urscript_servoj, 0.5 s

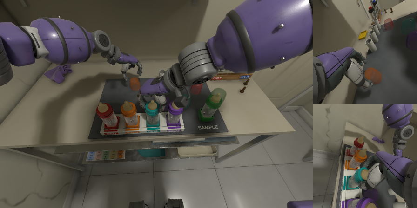R joints 149 29 -135 126 65 -21 49, 415 -2 145, 0 0 -100, 47 88 0, 44, tips 15 18 124, 24 77 125, 7 78 125, -10 43 56. L joints 122 26 -120 61 131 -35 -36, 659 95 94, 0 0 -100, -61 80 0, 62, tips 15 -8 125, 24 -85 126, 6 -85 125, -10 -40 66. Torso joints 415. Base. Head -3 53. Camera 166 -4 488, 61 -3 -80, -5 -100 0
servoj([2.6092, 0.5110, -2.3488, 2.1954, 1.1352, -0.3708, 0.8577]) # right
rq_move(138) # right
set_thumb([0.015, 0.018, 0.124]) # right
set_index([0.024, 0.077, 0.125]) # right
set_middle([0.007, 0.078, 0.125]) # right
set_ring([-0.010, 0.043, 0.056]) # right
servoj([2.1296, 0.4462, -2.0879, 1.0700, 2.2790, -0.6131, -0.6348]) # left
rq_move(91) # left
set_thumb([0.015, -0.008, 0.125]) # left
set_index([0.024, -0.085, 0.126]) # left
set_middle([0.006, -0.085, 0.125]) # left
set_ring([-0.010, -0.040, 0.066]) # left
set_torso([0.415])
set_base([0.000, 0.000, 0.0000])
set_head([-0.0475, 0.9196])

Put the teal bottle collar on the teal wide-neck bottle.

servoj([2.4005, 0.4404, -2.0686, 2.3128, 0.8825, -1.1579, 1.7889]) # right
rq_move(178) # right
set_thumb([0.019, 0.041, 0.119]) # right
set_index([0.023, 0.066, 0.124]) # right
set_middle([0.007, 0.066, 0.122]) # right
set_ring([-0.010, 0.042, 0.056]) # right
servoj([2.1269, 0.4455, -2.0861, 1.0657, 2.2805, -0.6150, -0.6383]) # left
rq_move(90) # left
set_thumb([0.015, -0.009, 0.125]) # left
set_middle([0.006, -0.086, 0.125]) # left
